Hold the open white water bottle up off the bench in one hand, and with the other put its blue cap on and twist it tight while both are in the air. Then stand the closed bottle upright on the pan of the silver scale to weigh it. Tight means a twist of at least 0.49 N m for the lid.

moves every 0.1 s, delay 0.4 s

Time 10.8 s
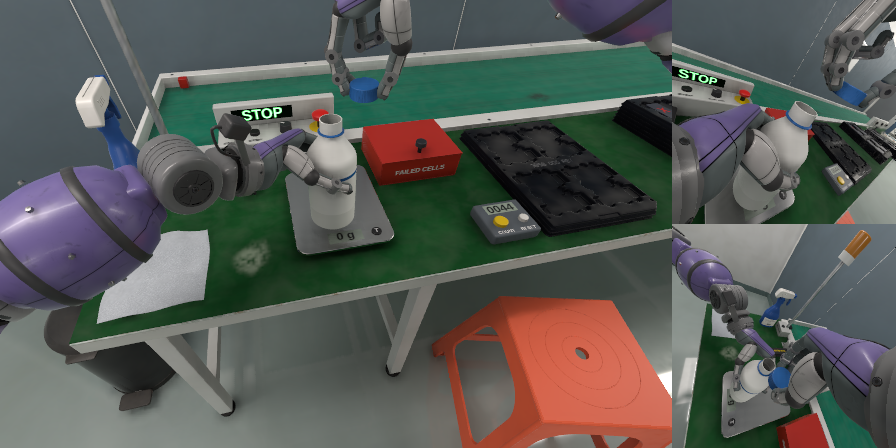C546 R505540348501600500409501541028t515525624i524569625m506567625r489543556e581528304 L504572348588547497496500400050t515487624i520424625m504419625r487416621e409560270

R500505500
hold
hold
hold
R498502502 L500499501502501501500
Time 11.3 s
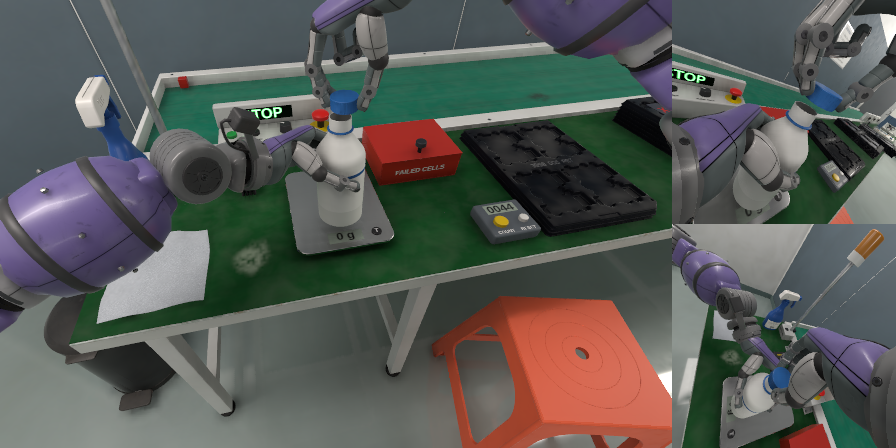C546 R502544348500600500408500539028t515525624i524569625m506568625r489543556e580530305 L505571348588547495494500400050t515487624i520424625m504419625r487416621e410560272

R496504504 L499499502503502501500
hold
R499502501
R500501500
R500502500
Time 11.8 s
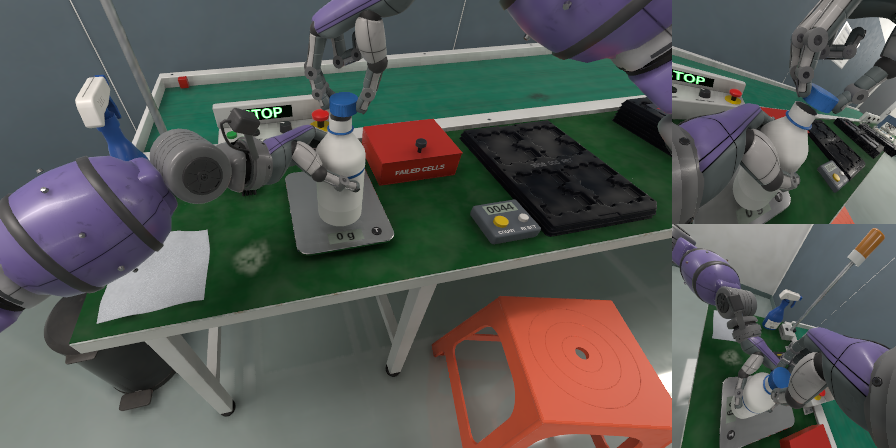C546 R501545349500600500408500539028t515525624i524569625m506568625r489543556e579530305 L505571348588547495493502400050t515487624i520424625m504419625r487416621e410559272

hold
hold
hold
R500501500
R499503501
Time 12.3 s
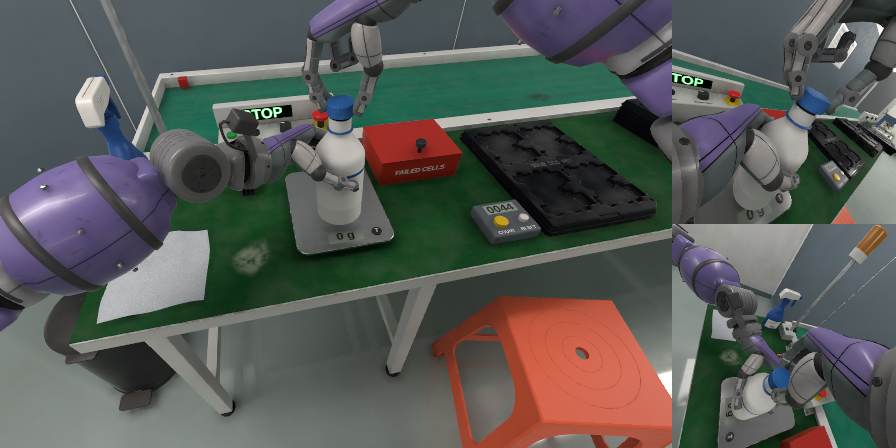C546 R501546349500600500408500539028t515525624i524569625m506568625r489543556e579530305 L505571349588547495492503400050t515487624i520424625m504419625r487416621e410559272

R499505501
R500505500
R500506499
R500506500
R500506500
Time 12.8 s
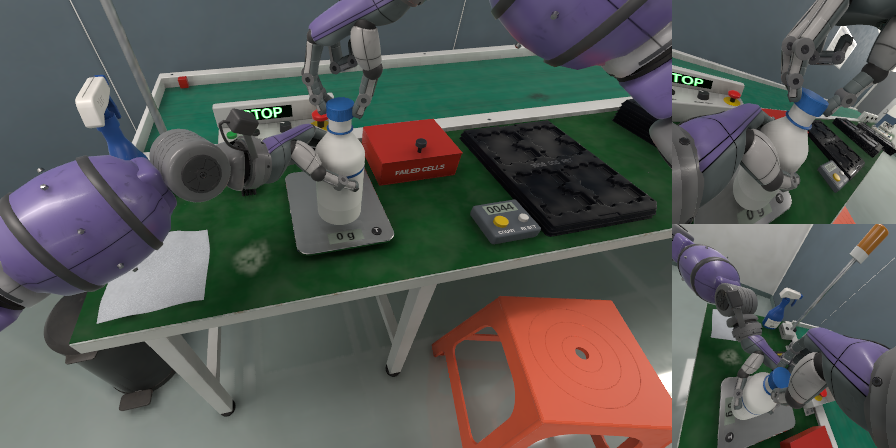C546 R501547349500600500408500539028t515525624i524569625m506568625r489543556e579531305 L505571349588547495493503400050t515487624i520424625m504419625r487416621e410559272

R500506500
R500506500
R500499500 L500499500
hold
hold
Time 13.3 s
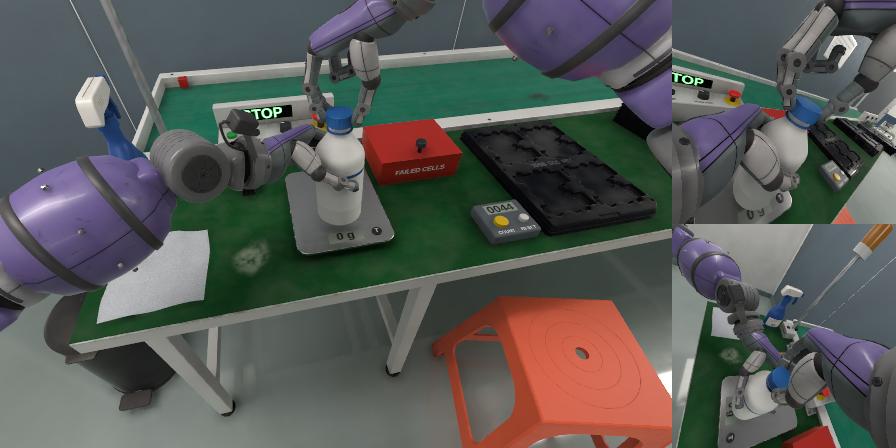C546 R501549349500600500408500539028t515525624i524569625m506567625r489543556e579533305 L505572349588548494492502400050t515487624i520424625m504419625r487416621e410560272

hold
hold
hold
R500500500500511500500t501516496 L499500500500496501500
R501501499500524500500 L500500500500491501500
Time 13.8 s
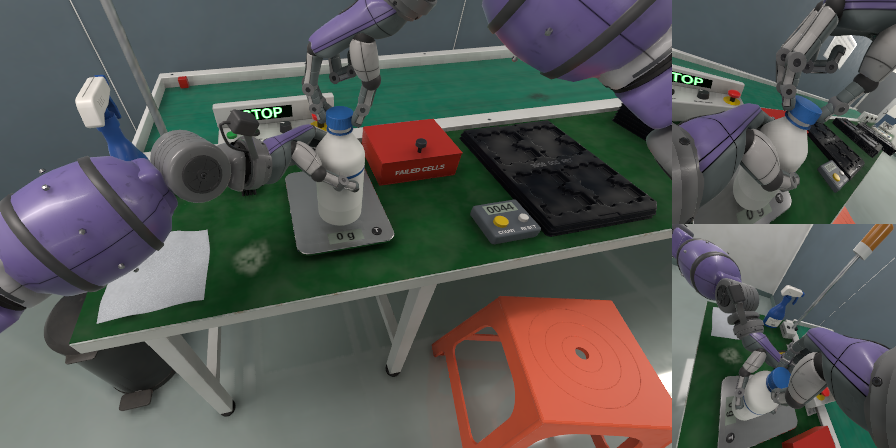C546 R501549349500600500408500539028t515525624i524569625m506567625r489543556e579533305 L505571349588547494492502400050t515487624i520424625m504419625r487416621e410560272

R501501499500535499500 L500500499500487500500
R500500499500543499500 L500499500500484500500
R500500499500546500500 L500499501501483500500
R500500500501546500500 L500499501501482500500
R500501500500546500500e475490510 L499499501500482500500
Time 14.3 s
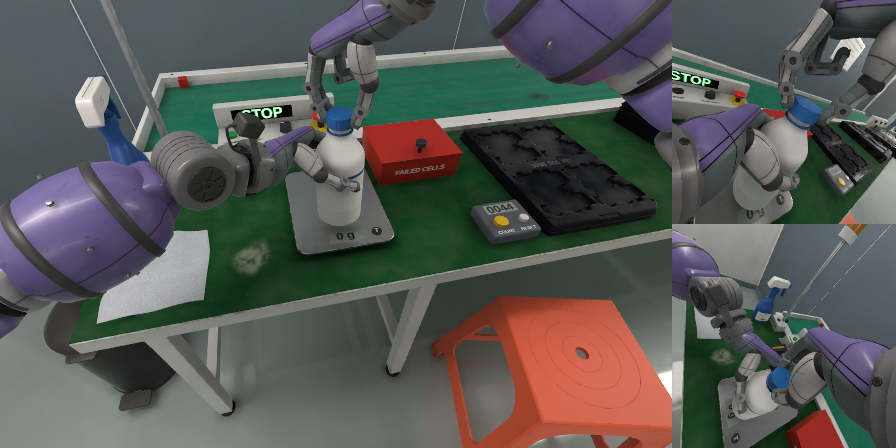C546 R501550349501600500430501571028t515525624i524569625m506568625r489543556e581532304 L505572349588548507507502400050t515486624i520424625m504419625r487416621e410562270

R499500499500546500500t502515497e472483510 L499499501500483500500
R499501499500547500500e471471508 L499499501501482500500
R499501499500546500500e470462505 L500499501501482501500
R500500499500547500500t503514497i498492498m500494498e466461502 L500498500501483500500e515508500
R500501499500545500500t503512497i498493498m500495498e464465500 L500499500500484500500e521510501
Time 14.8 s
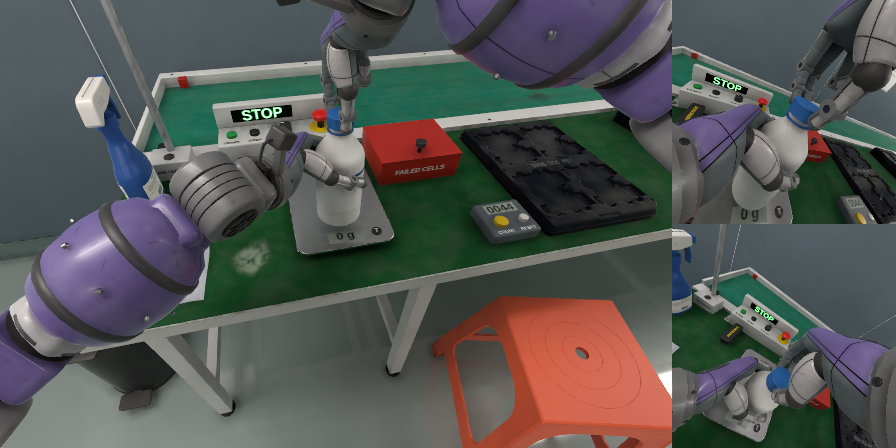C546 R501550349500600500507500600028t515525624i524568625m506567625r489543556e571526308 L505571350581548534537502407050t514487624i520424625m504419625r487416621e419575267

R499500500500538500500t502511498i499494499e470473498 L499499501500486500500t504461490i501523495m501514496r500508499
R500500500500528500500t502510498m500496499e477480497 L500498500500489500500
R500500500500516500500t501513497
Rt502512497 L500499499500498501500
hold
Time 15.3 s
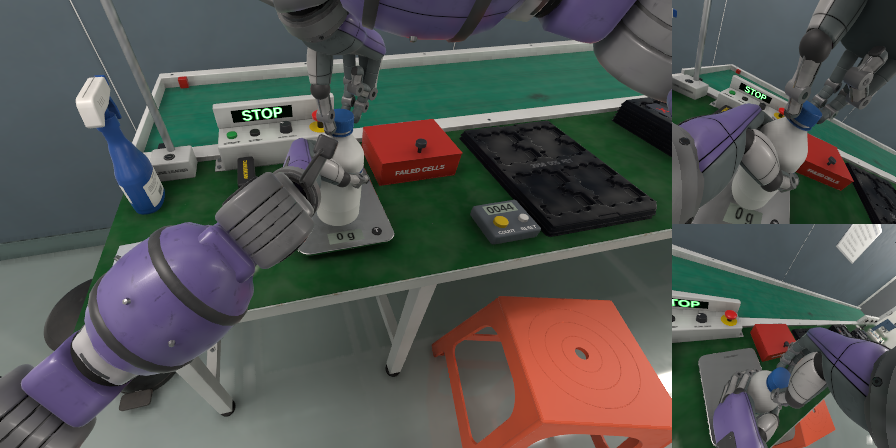C546 R501550349500600500575500567028t515524625i524568625m506567625r489543556e555508309 L504572352568547556563502422050t514487624i521424625m504420625r487416621e430582266

Rt502510498 L500499500500500500500
hold
Rt502512497m500495498
Rt502510498i499495499m500496499 L500499499t505461490i499522495
Rt501503500i500498500m500499500
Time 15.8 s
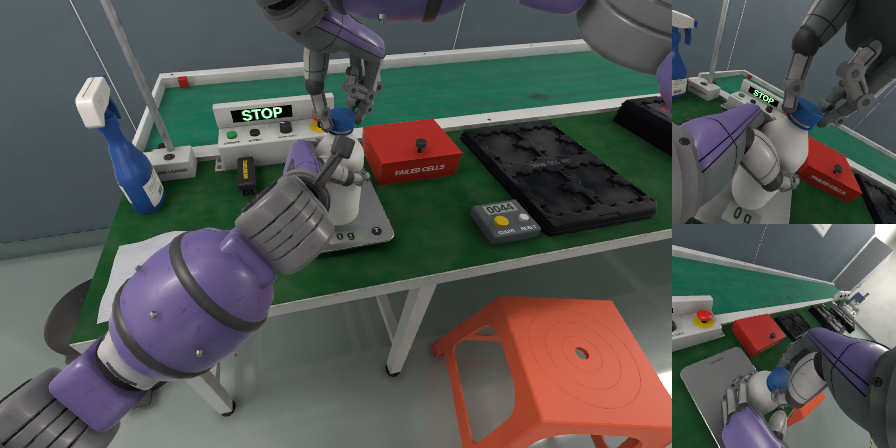C546 R501550349500600500580500560028t515525624i524568626m506568625r489543556e551506309 L504572352566547558565503424050t514487624i522425625m505420625r487416621e433583266

Rt500499500i500501500m500501500
Rt500499500i500502500m500502500
Rt500498500i500502500m500502500
Rt500498500i500503500m500503500
Rt500495500i500505500m500506500r500499502
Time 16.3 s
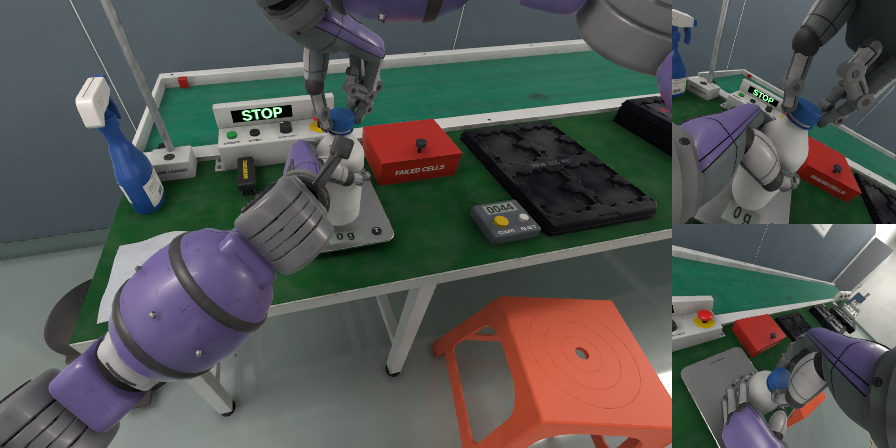C546 R501550349500600500580500560031t515523625i524569626m506568625r489543556e551506309 L504572352566547558565503424050t515487624i522425625m505420625r487417621e433583266

Rr500499505
Rm500504500r501497506
Rr501498507
hold
Rr500500503
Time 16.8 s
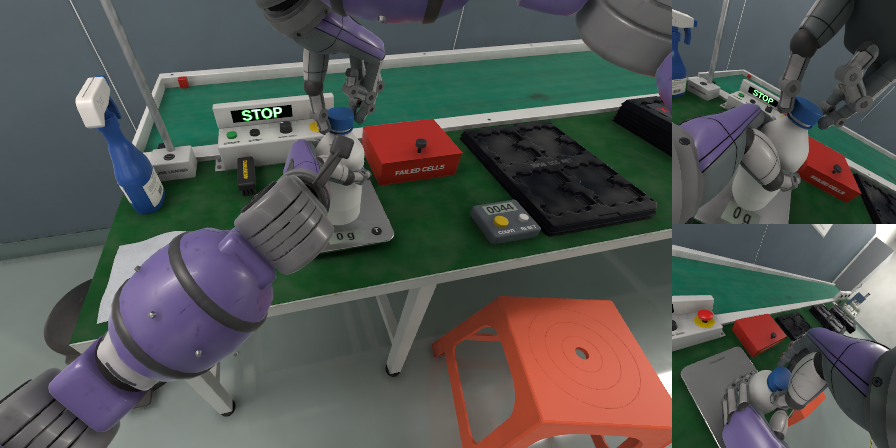C546 R501550349500600500580500560041t515518625i524575626m506575625r489542559e551506309 L504571352566547558565503424050t516487624i522425625m505420625r487417621e433583266

R500500500500498500500i499500500r500500502e502497499
R500500500500488500500e509486495 L500499500500505500500
R500499500500476500500e519478491 L500500500500510500500
R501499499500465500500 L500499499500513500500
R501499499500460500500 L500499499499515500500
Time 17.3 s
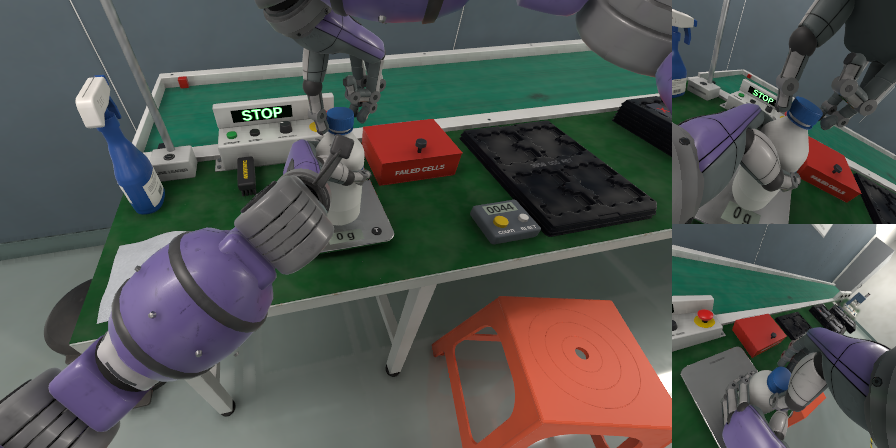C546 R501550349500600500579500561043t515518625i524575626m506576625r490540565e551506309 L504571352566547558565503424050t516487624i522425625m505420625r487417621e433583266

R501500500500456500500 L500500500499516501500
R500500501500456501500 L500499500500516501500e477484503
R500500501500457501500 L500499499500516500500
R500500501500456500500 L500499499500517500500
R500500501500457500500e529513491 L500499499500517500500
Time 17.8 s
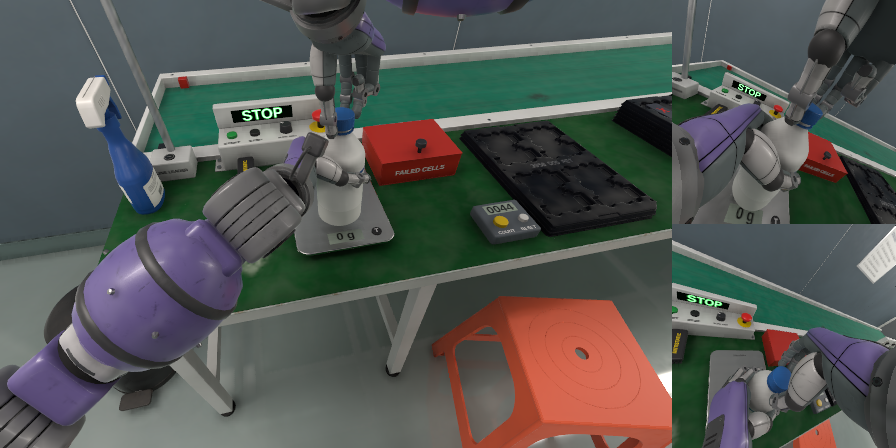C546 R501550349501600500521500598043t515518625i523575626m506576625r490540566e567502305 L504572351579548539543502410050t516487624i522425625m505420625r487417621e423579266

R500499501499459500500 L499499499500516500500
R501499500499466501500 L499499499500512500500
R501500500500477501500 L499499500500508500500
R500501500500488500500
R500500500500496500500 L499499500499502500500
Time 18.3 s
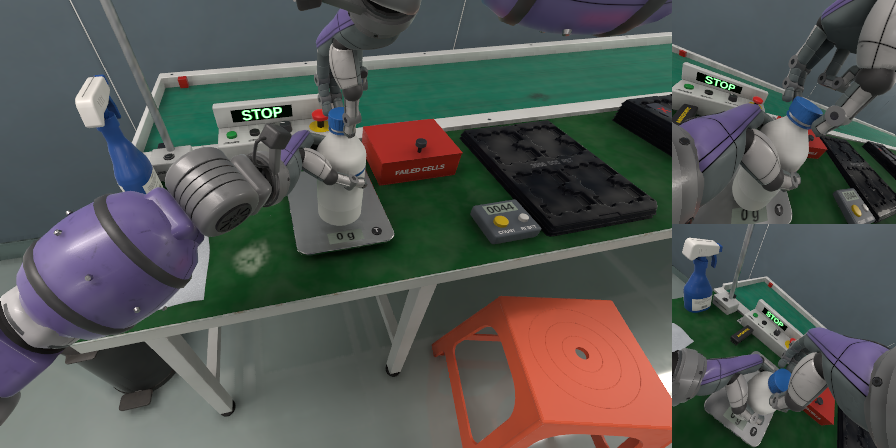C546 R501550349501600500452500588043t515518625i523575626m506576625r490540566e583508301 L505571350586548516517503401050t516487624i522425625m505420625r487417621e413568268

R500500500
hold
Rt500504500i500496500m500497500
Rt500506500i500494500m500495500
Ri500494500m500495500
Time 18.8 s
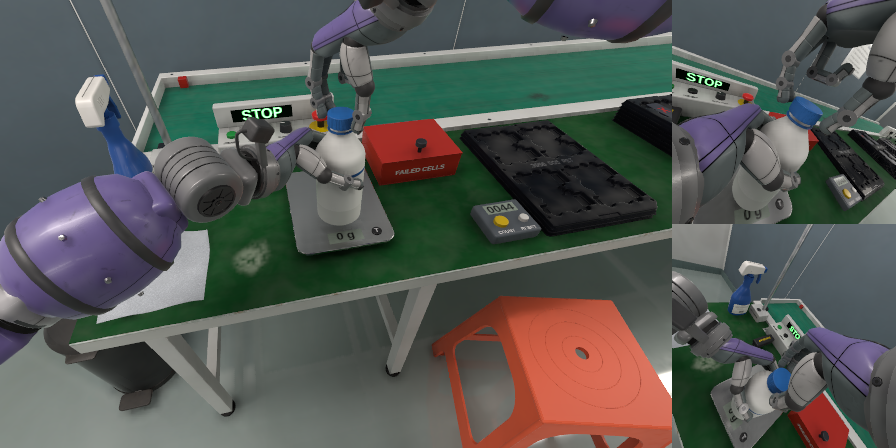C546 R501550349500600500434500575043t515518625i523575626m506576625r490540566e585511300 L505571349588547509509502400050t516487624i522425625m505420625r487417621e411564270

Rt500505500i500494500m500495500
Rt500505500i500494500m500495500
Rt500500499i500499500m500495500
Rm500495500
Rt501511497i499493498m500497498 Lt502460490i499522495r501508500
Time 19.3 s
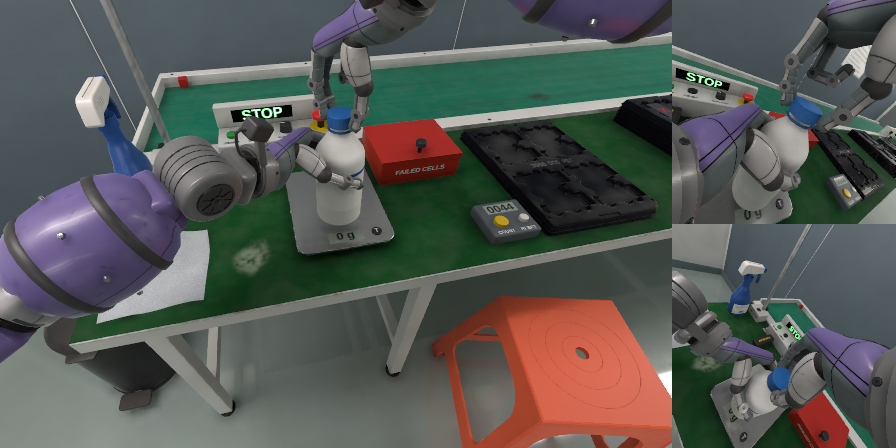C546 R501550349500600500434500575031t515523625i524569626m506570625r490540566e585511300 L505571349588547509509502400050t516487624i522425625m505420625r487417621e411565270

Rt503527493i499485496m500491496r500500497
Rt503533489i498482494m499488494
R500500500500501500500t503531490i498483495m499487495r500500497 L500500500500499500500
R500500500500508500500r500500497 L500500500500497500500
R500499500500516500500i497482495r500500497e496491500 L500500500500494500500e503506498
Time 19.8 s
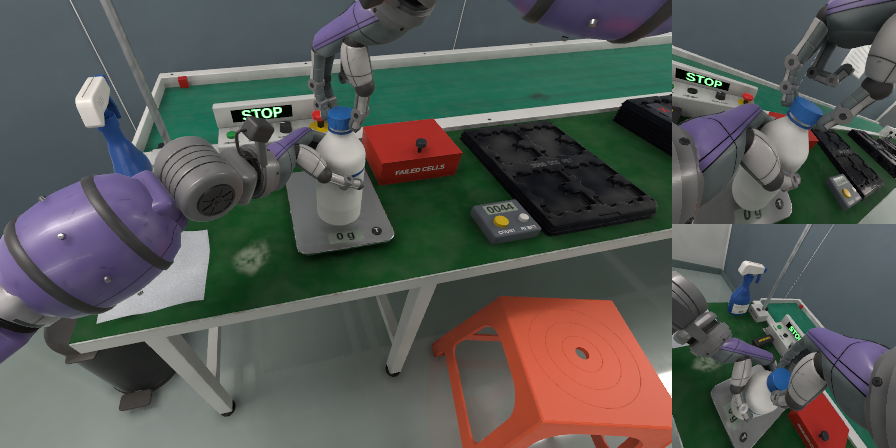C546 R501550349500600500434500575028t515524624i524568626m506567625r490540565e585511300 L505571349588547509509502400050t516487624i521425625m505420625r487417621e411565270

R500499500500524500500t505532488m500486494r500500497 L500499500501491501500
R500500499500531500500 L500500500500488501500
R500500500500534500500i497482494r500501497 L500500500500487500500
R500500500500535500500e478486506 L500500500500487499500
R500500500500535499500 L500499500500487500500
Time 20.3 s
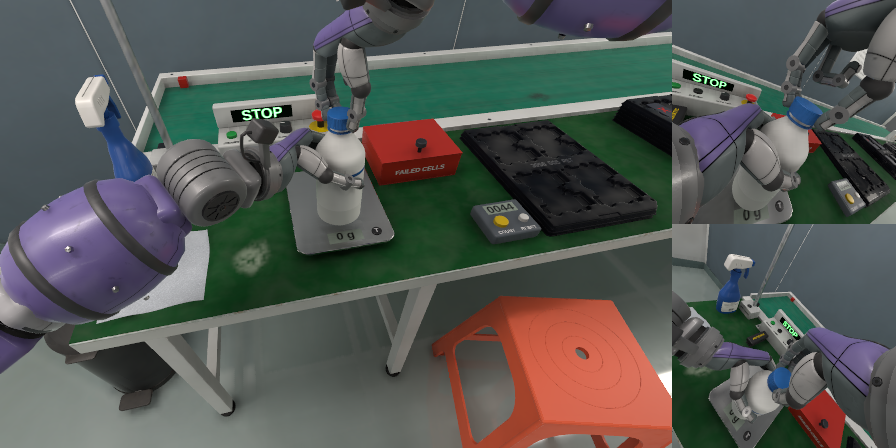C546 R501550349500600500456500590027t514525624i524567626m506567625r490540560e583509301 L505571350586548518519502402050t516487624i521424625m505420625r487417621e413567269

R500499500501534499500r500501498 L499499500500487500500
R500500499501530500500 L500500500500489500500
R500500500500525500500 L500500500501491500500
R500500500500519500500t505532488r499501499 L500499500501493500500
R499500500500515500500t505533487i498481493m500485494e486494501 L500499500500494500500
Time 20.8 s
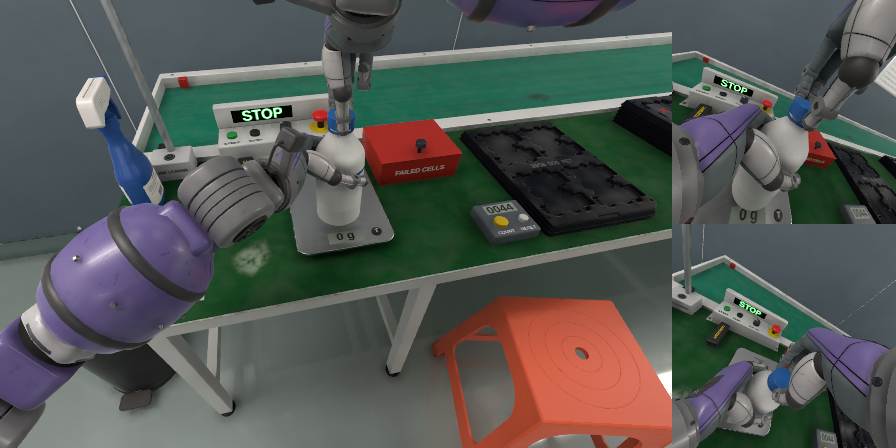C546 R501550349500600500518500598027t514525624i524567626m506567625r490542557e571503304 L504572351580548537542502409049t516487624i522425625m505420625r488417621e421576266

R500500500500513500500t508537485i497479493m500483493 L499500500500495500500
R500499500500512500500t510540482i497478491m499481491 L499499500500495499500
R500499499500512500500t512541482i496478492m498480491 L500499500500495499500
R500500500500512500500 L500500500500495500500
R500500500500512499500t515541482 L499500499500495500500t505460490r501508499
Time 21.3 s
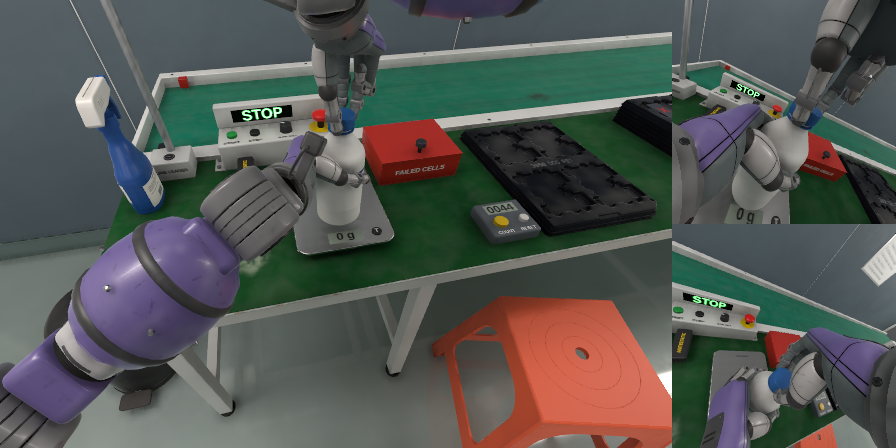C546 R501550349500600500547500588026t510526624i525566626m507567625r489543555e563501306 L504571351575547546552502414049t515487624i522425625m505420625r488417622e426580266

R501500499500513499500 L499500500500495500500
R500499499500513500500t518542481i496480492e488494499 L500500500500495500500e505501501
R500499500500513500500e488489497 L500500500500495500500
R500499500500510500500t520541481 L500499500500495500500
R500500500500507500500 Lt506460490m499513497
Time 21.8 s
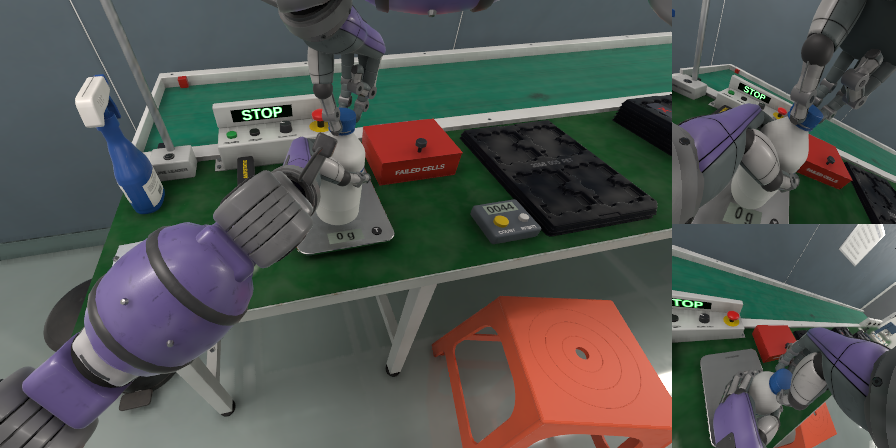C546 R501550349500600500563500578025t506526624i525565625m505567625r489543555e557501307 L504571351571547552557503418049t514487624i522425625m505420625r488416621e429582266

R501500500500505500500t523541481i495479492 L500500500500497499500
R500499500500505500500 L500500500500497499500
R500499499500506500500 L499499500500497500500
R500499499500506500500t524542480i496478491
L499500500500497500500
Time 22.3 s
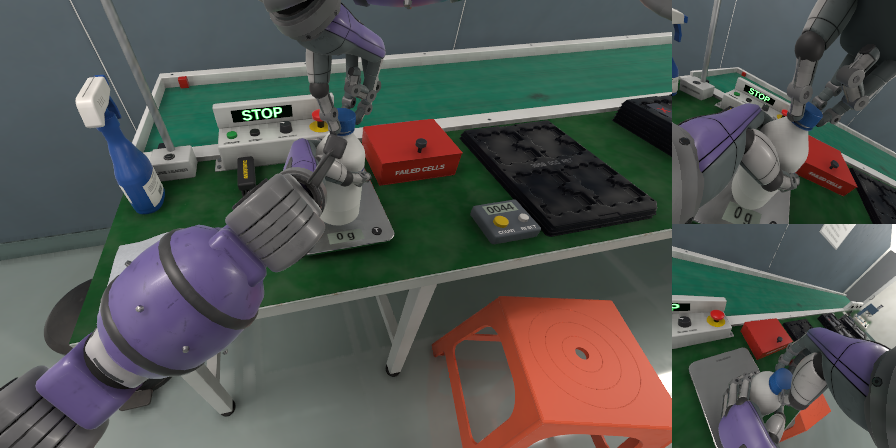C546 R501550349500600500573500568024t505527623i525565625m505567625r489543555e553498306 L504571351569547555562502421049t514487624i522425625m504420625r488417621e430582266

R500500500499504500500e496497499 L500500500t507460490m500513496
R500500500499504500500e496495498
R500499500500504500500 L500499500500497500500
Ri495477490
R501499500500504500500
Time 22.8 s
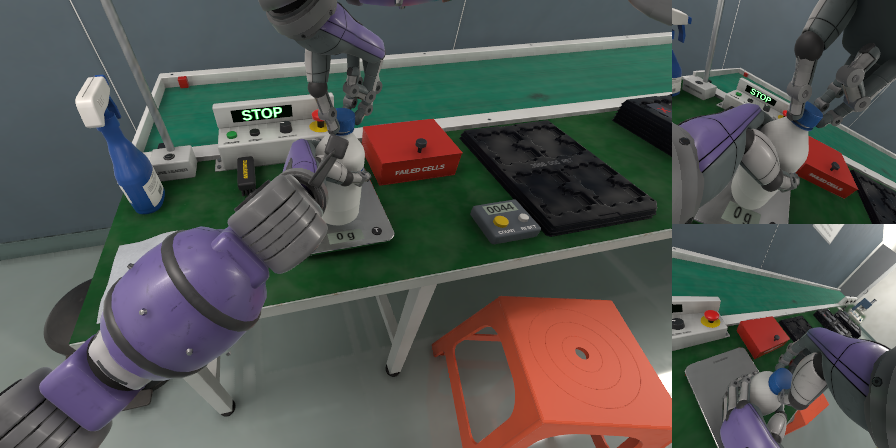C546 R501550349500600500577500564023t505527623i525565625m505567625r489543555e552498306 L504571352568547556563502422049t515487624i522425625m504420625r488417621e431582266

hold
R500500500
hold
Lt507460489r500508499
Rt517532489i496482494m500485494 L500500500500497500500
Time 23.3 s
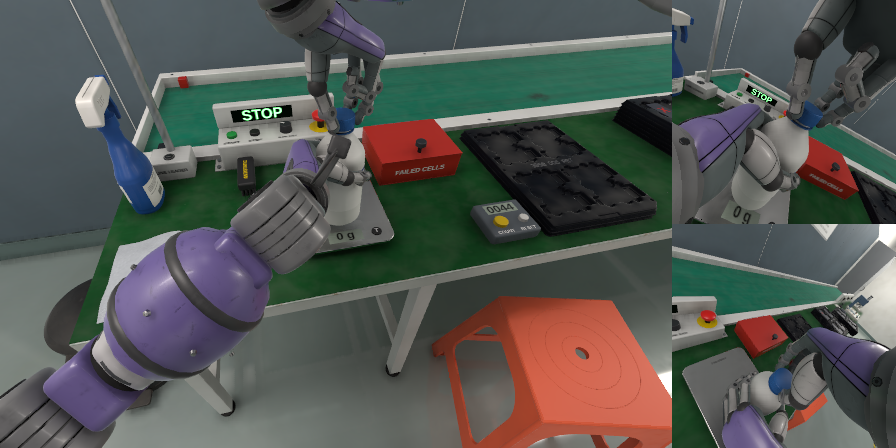C546 R501550349500600500579500562023t505527623i526564625m505566625r489543555e551497306 L504571351567547557564502423049t515487624i522425625m505420625r488417621e432583266

Rt508511498i498494498m500495498
Rt500499500i500501500m500501500
Rt501499500i499502500m500501500
Rt502498500i499502500m500502500
Rt502498500i499502500m500503500 L500499500
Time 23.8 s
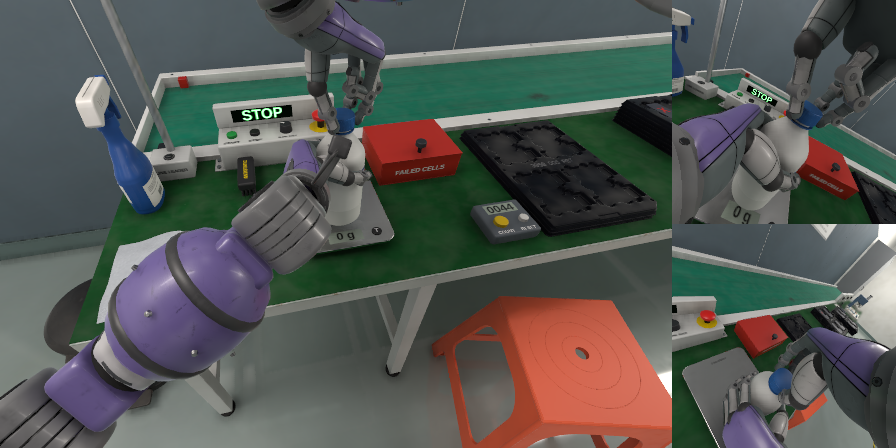C546 R501550349500600500579500561024t503526623i526564625m505567625r489543555e551497306 L504571351567547558564503424049t516487624i522425625m505420625r488417621e432583266

Rt503493500i500505500m500506500r500499502
Rt507488501i499511500m501511501r500499505
Rt508490501i499512499m501511500r501498508 Lt502461490i499522495
Rt507495501i498507500m501506500r501498506
Rm501501500r500499505
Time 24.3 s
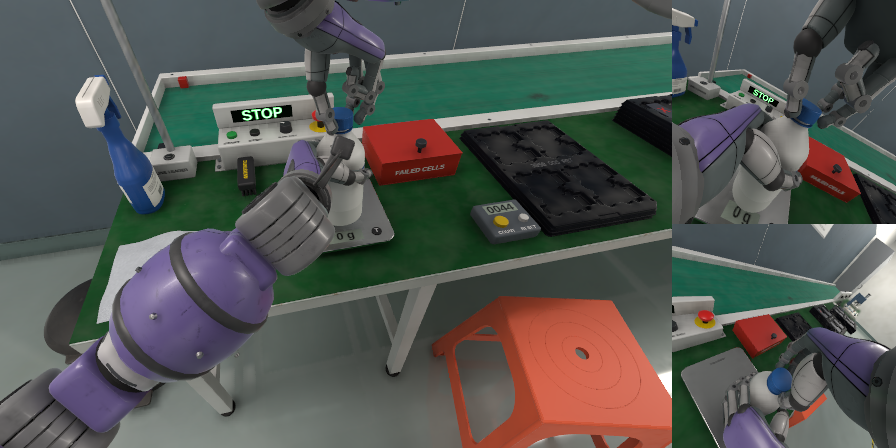C546 R501550349500600500580500560035t506521623i526570625m505572625r489542556e550497306 L504571352566547559566502424049t519487624i521425625m504421625r488418621e433583266

Rt502501500r500500503
R500498499
R500488499t501500500 Lt501460490
R502477500501499500500r500500501 L500499500499501500500
R512473501505497500500e513484492
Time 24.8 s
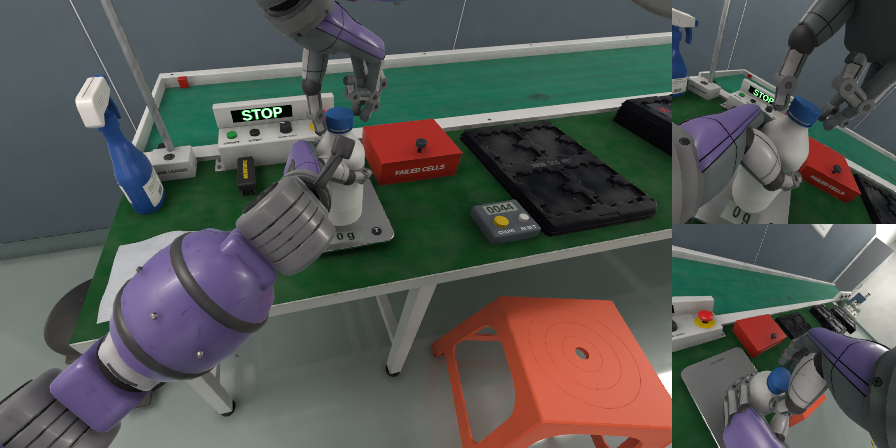C546 R501550349500600500580500560050t514514624i524579625m506579625r490540565e550497306 L504571352566547559566502425049t518487624i521425625m504421625r488418621e433583266

R524474502509495499500 L499500501
R532483502512493499500 L499500505
R535492502514492498500 L497499512501500500500
R536498502514492498500 L496499521501501500500
R535499502514492499500e544502485 L495500526e499490510
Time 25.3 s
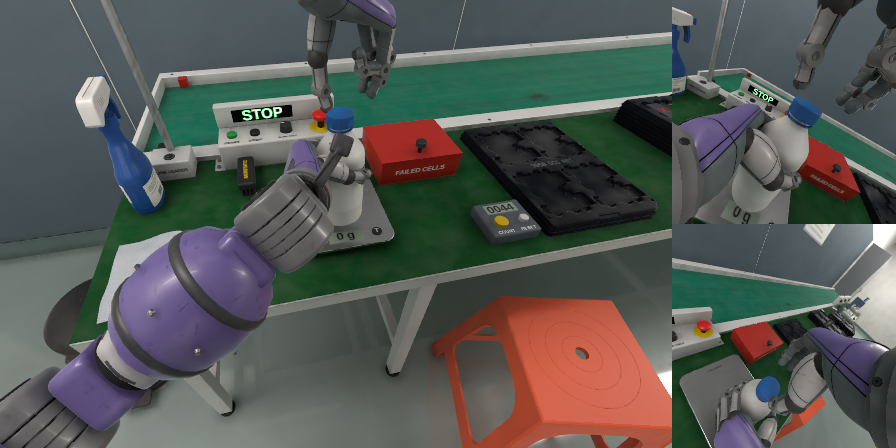C546 R507539350501600509577494564050t515514624i524579625m506579625r490540566e556492303 L504572352567547558565502424049t517487624i521425625m504420625r487418621e433583266

R536499502514491499500 L494501529500501499500t501460490e499489511
R536498502514491498500e545514484 L493502528501501499500e500490509
R532499502512493498500e541522487 L495506521501501499500
R528500502511494499500e536524487 L496510514
R523499501509495499500e529522488 L498511506
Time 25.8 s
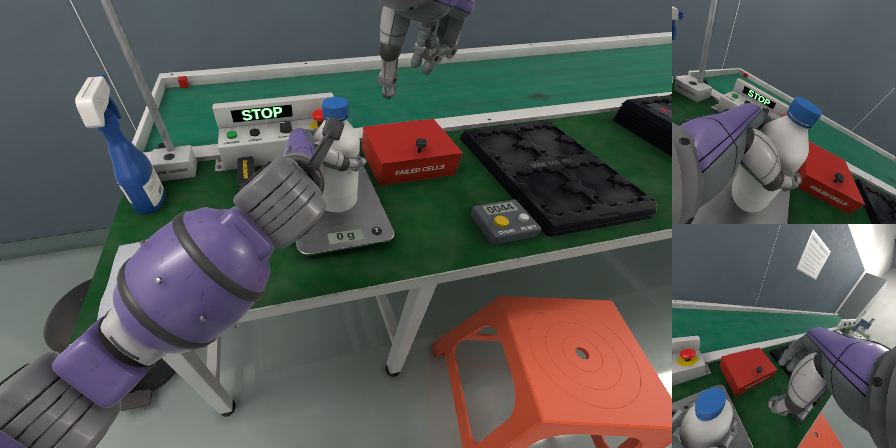C546 R525537351500595533567476571050t515514624i524579625m506579625r490540566e580492296 L502572363568546557564502423049t517487624i521425625m504420625r487418621e433579270

R516499500506497499500e520516491 L500508501
R508500500503498500500 L500505499
hold
hold
hold
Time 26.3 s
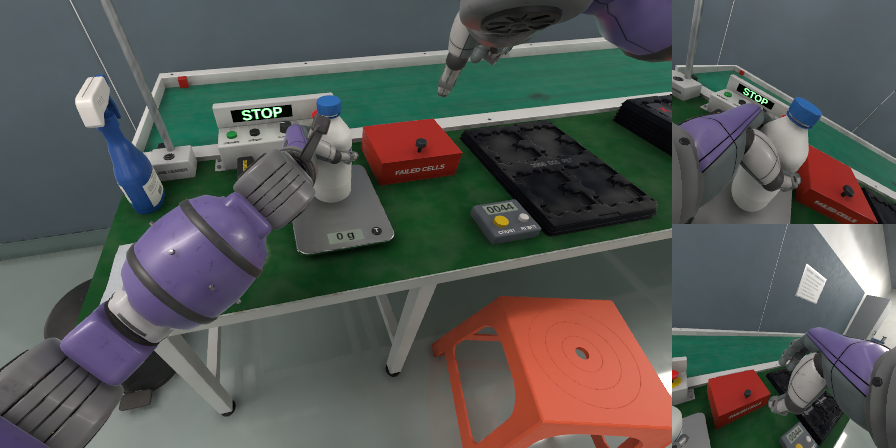C546 R539536353498587549558461572050t515514624i524579625m506579625r490540566e597503289 L500577370569545557563502422049t516487624i521425625m504420625r487417621e434578271

hold
hold
L500500500
L499501501500501501500
L499502501501501501500t501460490
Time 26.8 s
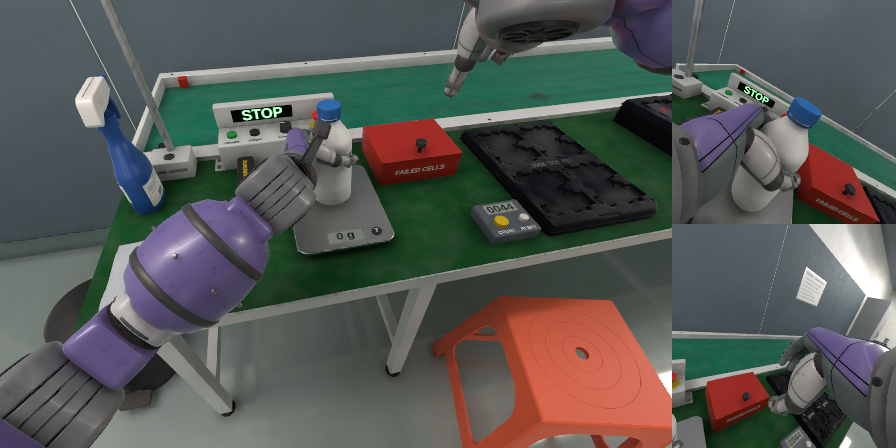C546 R539536353497587550557461572050t515514624i524579625m506579625r490540566e598504288 L500577370569545557563502422049t516487624i521425625m504420625r487417621e434579270

L499502500501501501500
L500504499
L499504500
L499504500
L500504500
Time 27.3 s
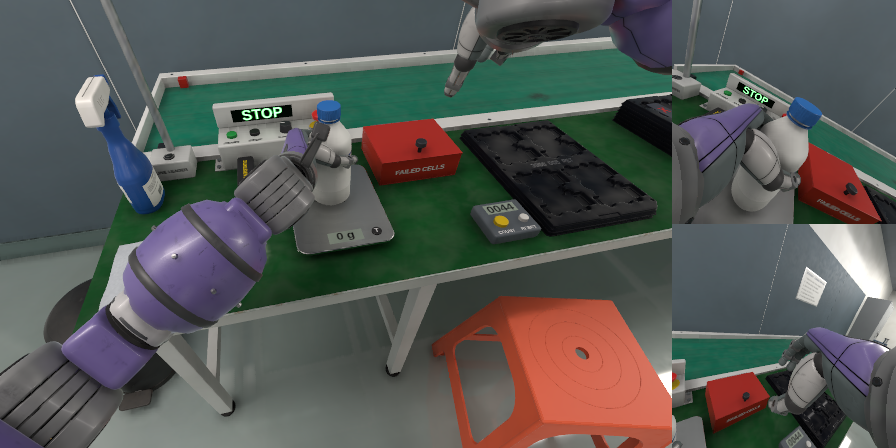C546 R539536353497587550558461572050t515514624i524579625m506579625r490540566e598504288 L500578370569545557562504422049t515487624i521425625m504420625r487417621e433579270

L500505500
L500499499
hold
hold
hold
